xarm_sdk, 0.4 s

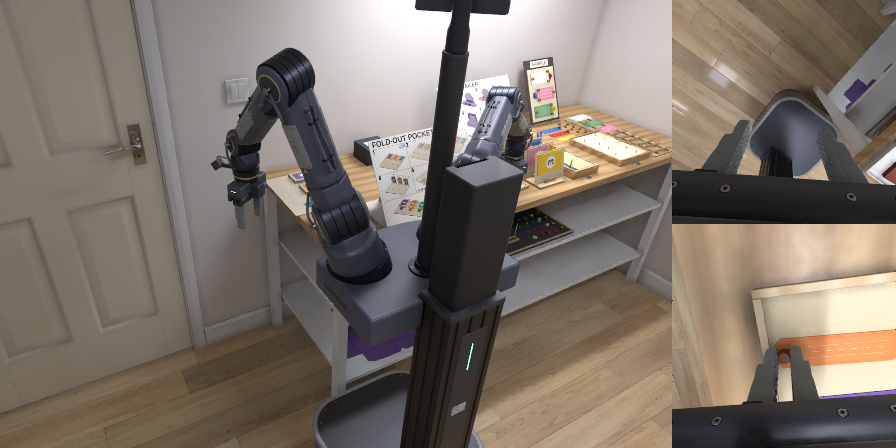R 355 -699 27, 0 0 -100, 100 4 0, 11. L 332 324 201, 0 0 -100, 54 -84 0, 65. Base. Camera -819 726 945, 73 -43 -53, -49 -87 2
right.set_servo_cartesian([354.6, -699.1, 27.4, -179.9, -0.1, 92.5])
right.set_gripper_position(88)
left.set_servo_cartesian([331.8, 324.4, 201.1, -179.8, 0.0, 32.7])
left.set_gripper_position(505)
base.move(0.0, 0.0, 0.0)

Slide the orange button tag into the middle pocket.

right.set_servo_cartesian([355.7, -696.1, 40.0, -179.9, -0.1, 92.5])
right.set_gripper_position(56)
base.move(0.0, 0.2, 0.0)
